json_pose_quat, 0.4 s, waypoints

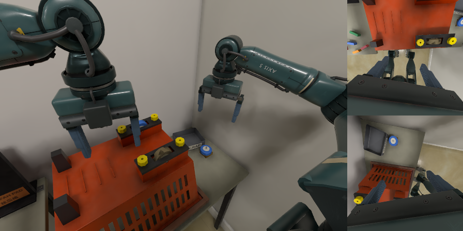R 431 -379 365, 0 0 -100, -87 -49 0, 110. L 358 -35 438, 0 0 -100, -15 -99 0, 84. Base. Camera 107 -41 659, 73 -38 -57, -46 -89 0
{"right": {"position": [0.431, -0.379, 0.365], "rotation": [0.001, -0.864, 0.503, 0.001], "gripper": 0.110}, "left": {"position": [0.358, -0.035, 0.438], "rotation": [0.000, -0.997, 0.075, 0.000], "gripper": 0.084}, "base": [0.000, 0.000, 0.000]}

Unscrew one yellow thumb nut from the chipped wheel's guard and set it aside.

{"left": {"position": [0.385, -0.075, 0.394], "rotation": [0.000, -0.935, 0.355, -0.001], "gripper": 0.070}}
